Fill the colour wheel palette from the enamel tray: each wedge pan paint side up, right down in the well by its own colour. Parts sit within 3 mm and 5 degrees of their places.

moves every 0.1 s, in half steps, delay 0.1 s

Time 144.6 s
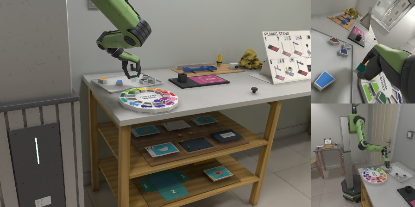C523 R482608581517598505593482532017t516524624i516568625m506545563r490543556e493542517

R502502397497486506500
R504504397496486507500
R507504397494486508500
R509504398490486510500
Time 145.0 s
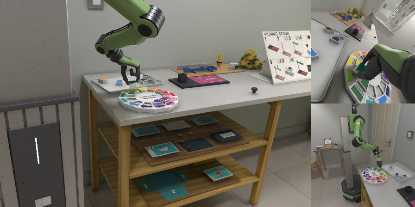C523 R483608560511599504590488542017t516524624i516568625m506545563r490543556e504529507

R510506408490490510500
R509510428490494510500
R506510453493496507500
R504508475496498504500
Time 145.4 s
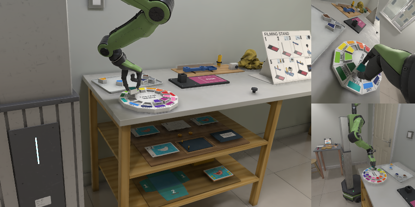C523 R485609547506600499588495547017t516524624i516568625m506545563r490543556e510519503

R500504489
R499502496499500501500
R499500499
hold
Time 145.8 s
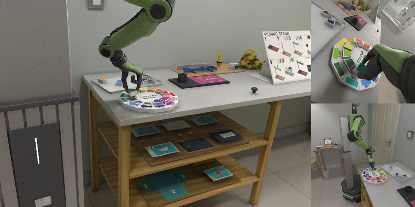C523 R485610545505600498588497547017t516524624i516568625m506545563r490543556e510518502

hold
R500512500496500498500
R499524501494502500500
R499528501
R500522500496502501500
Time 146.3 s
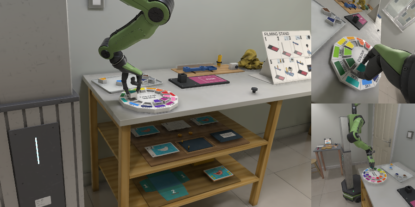C523 R485614545505600496589498547017t516524624i516568625m506545563r490543556e508523499

R501518501
R500516500499500501500t501510498i501490498
R500510500t500503499i500496499
R500504500t500499500i500501500
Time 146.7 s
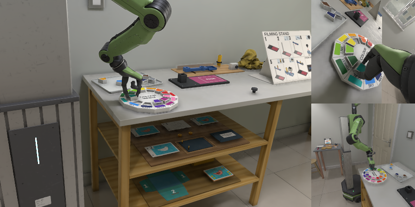C523 R485617545504600494589499546017t516524624i515569625m506545563r490543556e506526497

Rt500498500i500502500
R500500500500500500500t500497500i500503500
Rt500496500i500504500
Rt500495500i500505500m500499505r500498504
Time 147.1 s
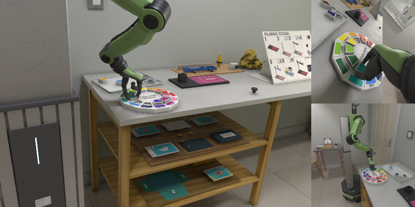C523 R485617545504600494589499546022t515521624i515571625m506545563r490543556e506526497

Rt500497500i500504500m500500506r500499505
Rm500500506r500500506
R500498500m500500506r500499506
R500486500501498499500m500499505r500499505
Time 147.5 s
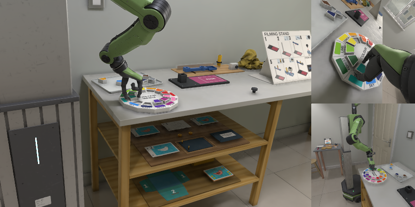C523 R485617545504600494589499546027t515517624i515576625m506544569r490542562e506526497

R497474503503496497500
R494472511500488497500
R489478524499480499500m500500501
R486482535497472500500
